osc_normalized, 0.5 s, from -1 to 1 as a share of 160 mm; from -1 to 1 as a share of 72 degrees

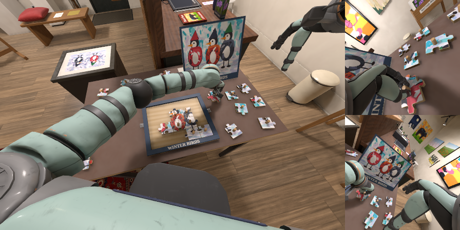R 503 -247 315, 0 0 -100, 100 0 0, 81, tips 13 -10 103, 18 89 104, 3 90 105. L 592 -147 24, 0 0 -100, -77 64 0, 5, tips 13 -29 105, 20 -47 106, 6 -46 105. Camera 144 -9 529, 48 13 -87, 18 -98 -4

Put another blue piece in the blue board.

[0.000, 0.000, 0.000, 0.000, 0.000, 0.000, -1.00, 0.000, 0.000, 0.000, 0.000, 0.000, 0.000, 0.000, 0.000, 0.000, -0.018, 0.022, 0.134, 0.000, 0.000, 0.000, 1.00, 0.000, 0.000, 0.000, 0.000, 0.000, 0.000, 0.000, 0.000, 0.000]
